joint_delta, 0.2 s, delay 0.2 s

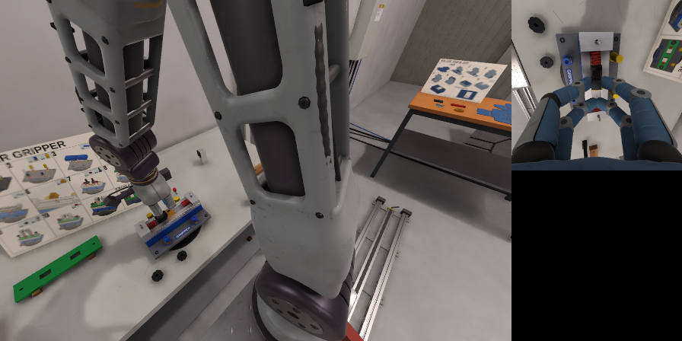R joints -15 11 135 -11 23 24, 678 87 141, 22 -2 -98, 98 1 22, 8, tips 18 -12 146, 18 12 146, -18 4 146, -18 -6 146. Torso joints 435. Base. Camera 258 129 564, 51 -54 -66, -73 -69 0

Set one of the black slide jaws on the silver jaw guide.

R507526458542565452492t500521490i500470483m500471481r500529482 B500500500
